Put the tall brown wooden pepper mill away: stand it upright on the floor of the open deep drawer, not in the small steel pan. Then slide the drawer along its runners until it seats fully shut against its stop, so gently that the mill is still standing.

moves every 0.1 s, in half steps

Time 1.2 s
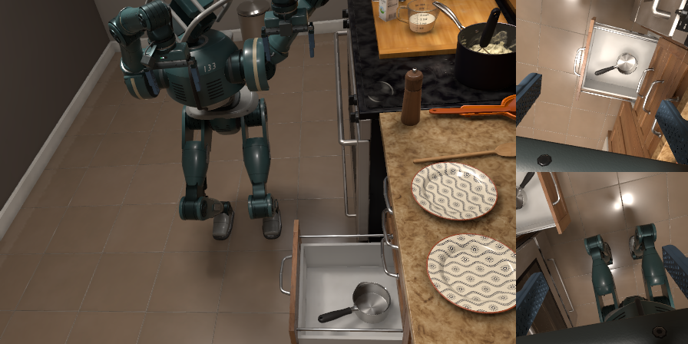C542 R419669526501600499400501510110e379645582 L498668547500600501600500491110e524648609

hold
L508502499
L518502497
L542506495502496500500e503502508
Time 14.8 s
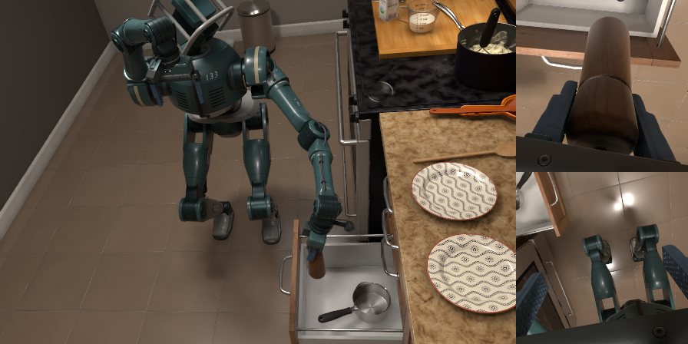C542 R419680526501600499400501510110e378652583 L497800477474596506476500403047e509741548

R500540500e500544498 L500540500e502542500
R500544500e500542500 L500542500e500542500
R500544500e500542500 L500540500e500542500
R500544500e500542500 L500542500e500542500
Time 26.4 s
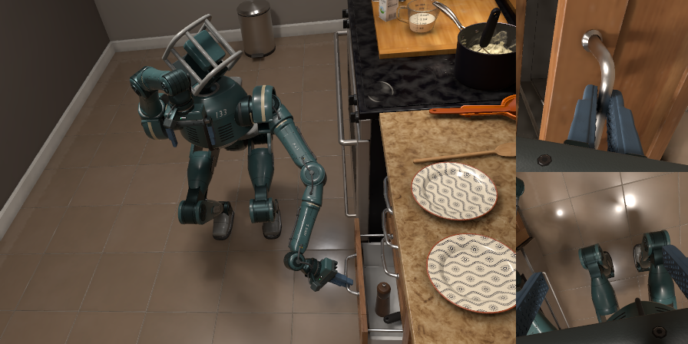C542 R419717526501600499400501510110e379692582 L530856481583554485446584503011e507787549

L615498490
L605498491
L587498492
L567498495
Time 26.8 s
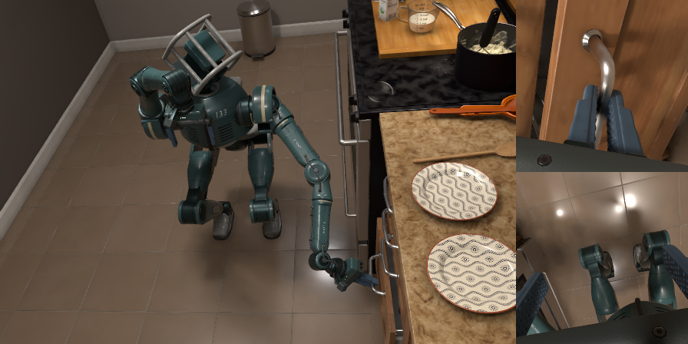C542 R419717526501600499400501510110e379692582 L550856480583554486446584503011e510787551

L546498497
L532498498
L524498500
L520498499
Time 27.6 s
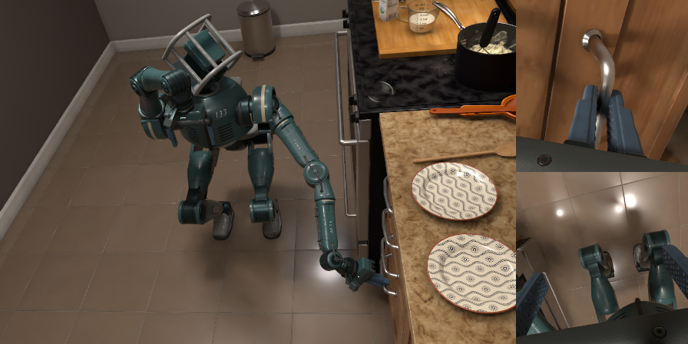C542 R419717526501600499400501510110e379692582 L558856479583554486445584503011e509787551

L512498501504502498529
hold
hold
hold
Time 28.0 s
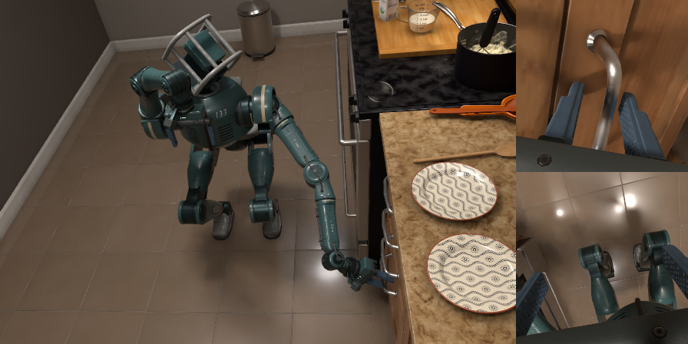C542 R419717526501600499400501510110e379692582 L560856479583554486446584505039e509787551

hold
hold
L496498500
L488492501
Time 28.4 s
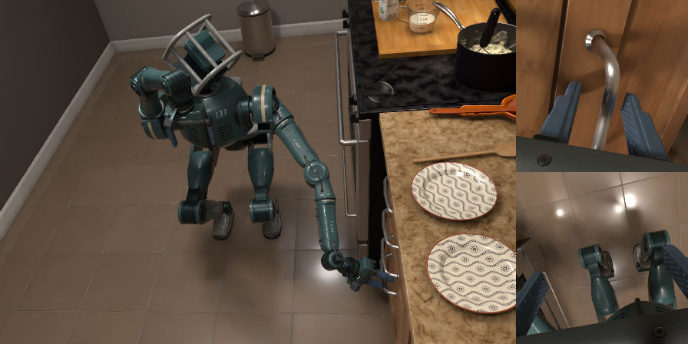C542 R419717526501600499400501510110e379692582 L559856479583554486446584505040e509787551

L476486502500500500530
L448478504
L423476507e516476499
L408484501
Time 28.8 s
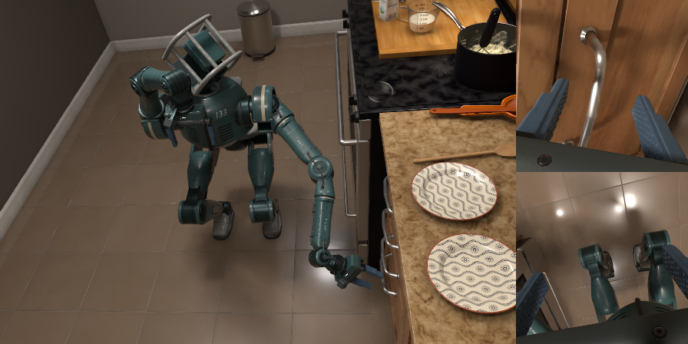C542 R419717526501600499400501510110e379692582 L547851480583554486446584505067e513784552

L410496498
L426504495
L454502497
L478500498
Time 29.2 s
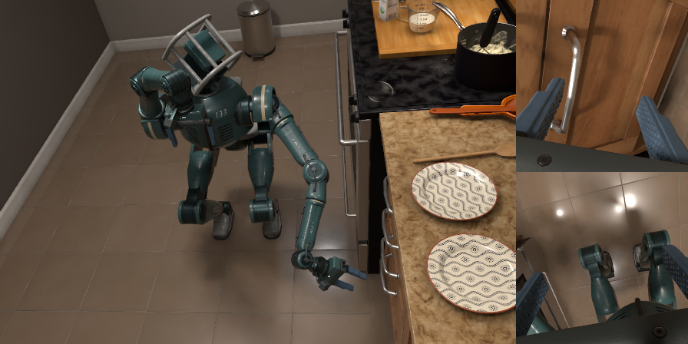C542 R419717526501600499400501510110e379692582 L534851479583554486446584505070e509784549

hold
hold
hold
hold
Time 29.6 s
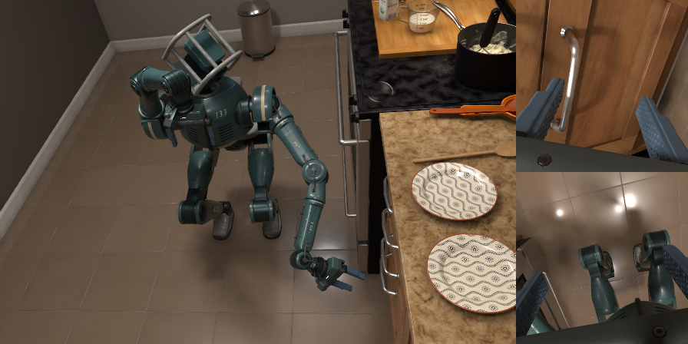C542 R419717526501600499400501510110e379692582 L533851479583554486446584505070e508784549

hold
hold
hold
hold
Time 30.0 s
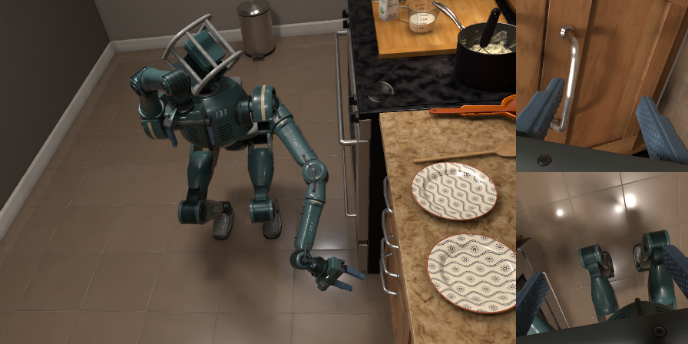C542 R419717526501600499400501510110e379692582 L533851479583554486446584505070e508784549

hold
hold
hold
hold
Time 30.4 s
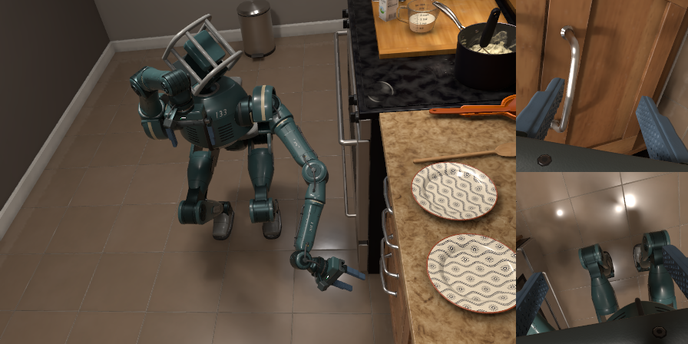C542 R419717526501600499400501510110e379692582 L533851479583554486446584505070e508784549

hold
hold
hold
hold
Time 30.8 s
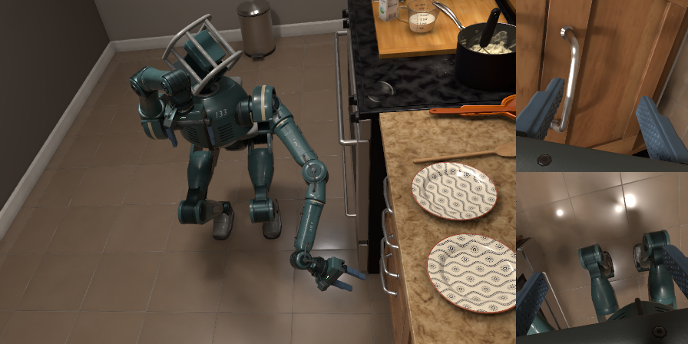C542 R419717526501600499400501510110e379692582 L533851479583554486446584505070e508784549

done
